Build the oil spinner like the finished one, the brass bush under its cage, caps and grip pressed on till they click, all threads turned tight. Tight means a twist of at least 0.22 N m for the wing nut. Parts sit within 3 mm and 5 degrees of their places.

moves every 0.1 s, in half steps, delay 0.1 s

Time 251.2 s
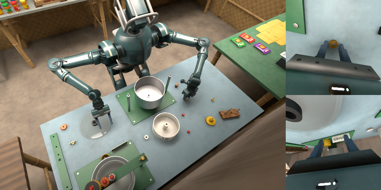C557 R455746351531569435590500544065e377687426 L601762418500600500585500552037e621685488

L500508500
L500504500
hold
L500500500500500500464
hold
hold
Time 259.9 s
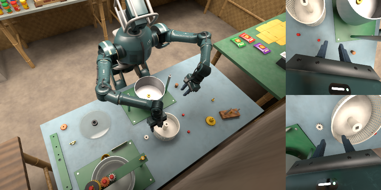C557 R539735345508598485587500550049e458680375 L582714400467594492473499596036e614666477

R575494545519498511500 L602506477493446513500
R551518531513498507500 L602506477490446513500
R529538517508498504500 L605506477489446512497
R512538506 L606504476489446512500
R504526502 L604506476488446510500
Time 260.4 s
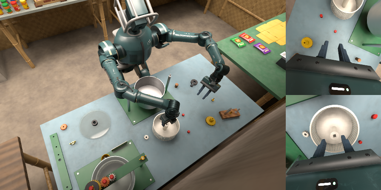C557 R554738355501600499586500552049e482682381 L611716393466588466429499570033e619672486

R500512500 L606506476485444507500
L611504478485446507500e505510509
L611504478484446505500e503506503
L611506478484446503500
L611506478483446501500
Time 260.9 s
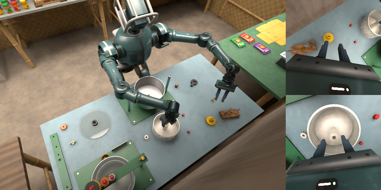C557 R554741355501600498586500551049e482684381 L642717386484579441403499524033e621676488

L608508478484448500500
L593526482486454498500
L571546486487464497500
L539550491493480498500
L513542497
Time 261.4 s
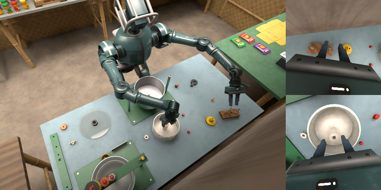C557 R554741355501600498586500551049e482684381 L667724382511570430401498483033e620681484

L500524500
hold
L499500498
hold
hold
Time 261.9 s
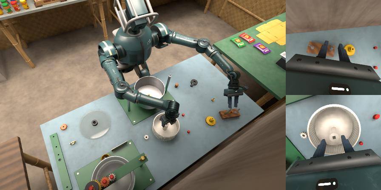C557 R554741355501600498586500551049e482684381 L668729382512570430402499482033e620684483

R503510500500500503500
R504522502500500503495
R503528503501500502500
R501530502500500500492
R502530499
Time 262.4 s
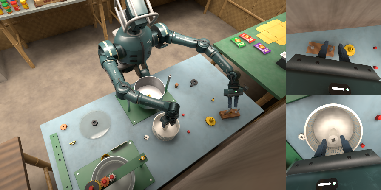C557 R554745355500600499586501551041e484686382 L668729381512570430402499482033e620684483

R500530500
R500520500
R500510500
hold
R500502500
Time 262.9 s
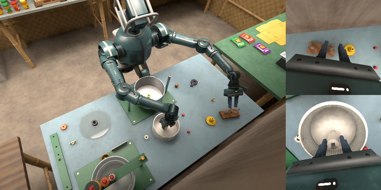C557 R555751355500600498586501552041e484689382 L668728381512570430402499482033e620684483

R500500500500500500460
hold
hold
hold
hold
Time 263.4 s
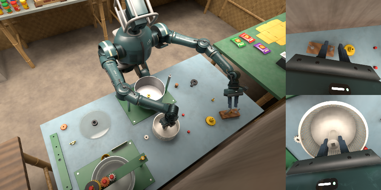C557 R555751355500600498586501552031e484689382 L668729381512570430402499482033e620684483

hold
R500478500
R500450500
R500414500
R500388500
R500374500
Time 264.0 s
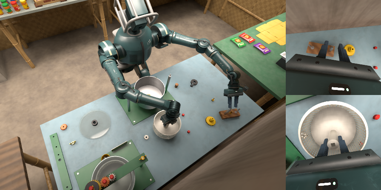C557 R554737355500600498586501551031e484684382 L668729381512570430402499482033e620684483

R500372503
R493376516
R484382534
R466408563
R450440591e432462483
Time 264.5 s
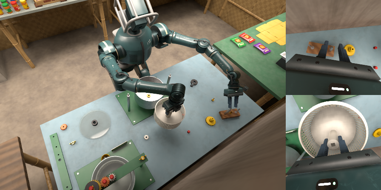C557 R552704361500600498586501551031e483667384 L668729381512570430402499482033e620684483

R440466604e427474482
R440482610e435484486
R439488616e444486491
R441490612e455486495
R442498610e465490498
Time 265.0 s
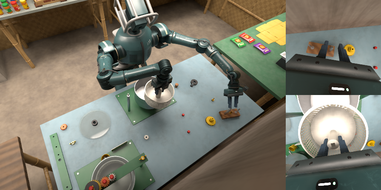C557 R536697390501600498586501551031e464660380 L667729381512570430402499482033e620685483

R448514601e473494498
R462546571
R480572536
R493580516
R499572506
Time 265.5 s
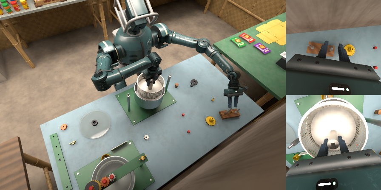C557 R526708410500600498586500551031e458662379 L667729381512570430402499482033e620685483

R500558500
R500546500
R500532500
R500520500
hold
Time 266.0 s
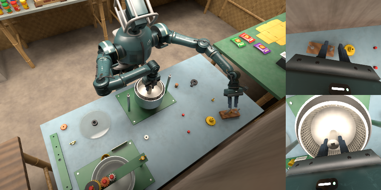C557 R526721410500600499586500551031e458669376 L668729381512570430402499482033e620685483

hold
hold
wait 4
R500502500
R500506500
R500510500
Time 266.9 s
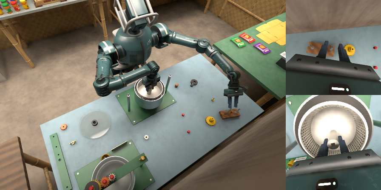C557 R526722410500600499586500551031e458670376 L668729381512570430402499482033e620685483

R500510500
R500510500
R501510502e500498500
R501510502
R500510500
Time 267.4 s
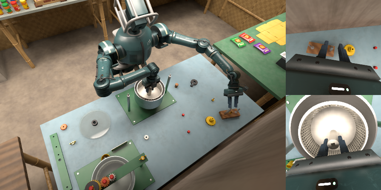C557 R526725410500600499586500551031e458671376 L668729381512570430402499482033e620685483

R500510500
R500510500
R500510500
R500508500
R500504500
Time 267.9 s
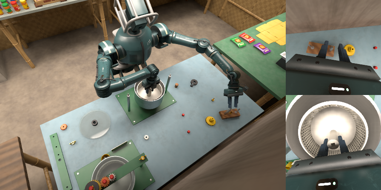C557 R526728410500600499586500551031e459673376 L668729381512570430402499482033e620685483

hold
hold
R500498500
hold
hold
hold
R500500500500500500512
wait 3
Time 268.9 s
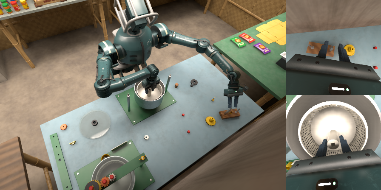C557 R526728410500600499586500551043e459673376 L668728381512570430402499482033e620684483

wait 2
L500508500500498500500
L501518502499496498496
L501528502
L500534500500500500494
L499538498
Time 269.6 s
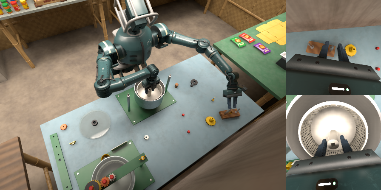C557 R526728410500600499586500551043e459673376 L668732382514570430402499481029e620686484

L500538500500500500497
L500538500
L500536500
L500524500
L500512500
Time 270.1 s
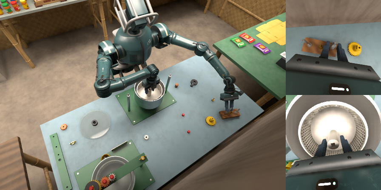C557 R526728410500600499586500551043e459673376 L668742381513570430402499481024e619691482

hold
hold
L500500500500500500476
hold
hold
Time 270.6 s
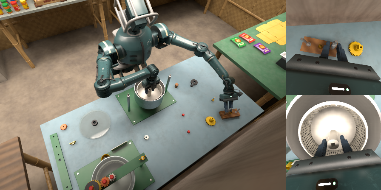C557 R526728410500600499586500551043e459673376 L668744381513570430402499481019e619692482

hold
hold
hold
R500482500 L500478500
R499458498 L498452501
R489428486500502500500 L480422503500506500500
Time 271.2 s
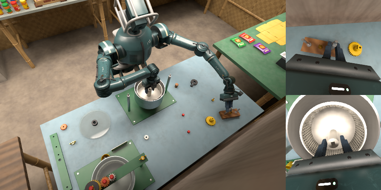C557 R526726410500600499586500551043e459672376 L668741381513570430402499481014e619692482

R475416469500504500500 L454410506500512500500
R452444441500506500500 L420422513500520500500
R432482416500510500503 L389444518498526501500
R424506405500510500500e398520505 L376460518500530500500e511468555
R421514405500510500505e401520511 L374464519500532500500e504472546
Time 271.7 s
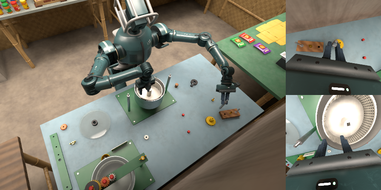C557 R514712394501600499589500546046e444668376 L647722385502570428400500497014e623680495

R417516410500512500500 L374464522501532502500
R411518415498512501500 L371464522501530502500
R405516423498510501500 L370462520498532501500
R398516433498510501503 L373462520498532501500
R391516447498512501500 L374462522501532502500
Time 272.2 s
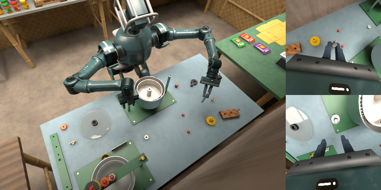C557 R489716371501600499593500537051e418676382 L613712391481570431404500526014e624674504

R383516460500512500500 L373462520501532502500e495478494
R379514474500512500500 L373462520500532500500e494476489
R378514482498512501503 L374464522500530500500e493476485
R379516490498510501500 L372464523500530500500
R383522492500510500500 L375462523500530500500
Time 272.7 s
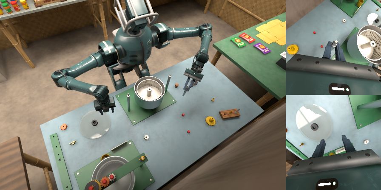C557 R456721363501600499597500526054e394683398 L578702398462571440415500553014e623668503

R395538494500510500500 L375464523501532502500
R414558495500508503500 L378464524500532503500
R443574497 L385466523498528501500
R470582498500502500500e486510527 L394468521500526500500e476468455
R487586500e493508513 L404472518500524500500e474470454
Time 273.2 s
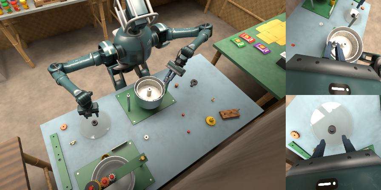C557 R433736361500600499598500520054e381687416 L544693405447571453433500575014e619661493

R497584500e498502504 L413480516500522500500e476478458
R500566500 L432506514501518502500
R501544502 L449528510500512503500
R501522502500502500500 L469540507498508501500
L488538504
